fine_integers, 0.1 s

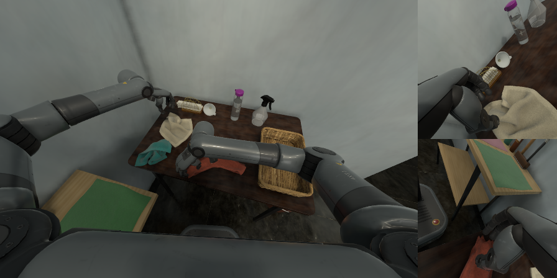R 389 94 771, 8 -16 -98, -42 89 -17, 42, tips 16 18 123, 26 76 125, 6 76 125, -15 76 121. L 675 247 879, -1 -1 -100, -85 53 0, 41, tips 17 -18 124, 26 -76 125, 6 -76 125, -15 -76 121. Base. Head 3 53. Camera 125 4 1358, 60 3 -80, 5 -100 0
38932,9427,77061,-6762,30158,-2645,4186,1647,1753,12341,2616,7572,12485,560,7605,12462,-1519,7616,12121,67545,24660,87876,15171,-27386,96,4150,1657,-1796,12353,2619,-7608,12490,560,-7585,12467,-1517,-7586,12101,0,0,0,491,9208

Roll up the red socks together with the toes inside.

39115,10545,76247,-8187,29728,-2741,4222,1662,1773,12343,2599,7502,12483,560,7527,12454,-1512,7634,12121,67476,24662,87841,15174,-27385,98,4166,1666,-1769,12353,2603,-7538,12488,560,-7543,12461,-1506,-7558,12101,-1,0,0,488,9203
